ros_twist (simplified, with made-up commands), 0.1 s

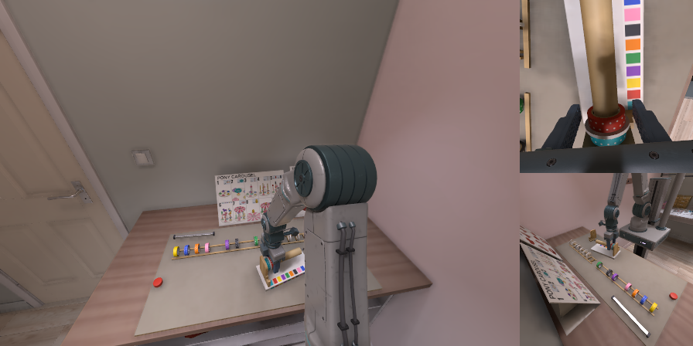R 419 11 85, 0 0 -100, -98 -22 0, 62. Base. Camera 13 134 739, 85 -16 -50, -18 -98 0

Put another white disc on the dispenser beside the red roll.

twist: {linear: {x: 0.014, y: -0.007, z: 0.154}, angular: {x: 0.00, y: 0.00, z: -0.04}}
gripper: {position: 0.062}
cmd_vel: {linear: {x: 0.000, y: 0.000}, angular: {z: 0.00}}
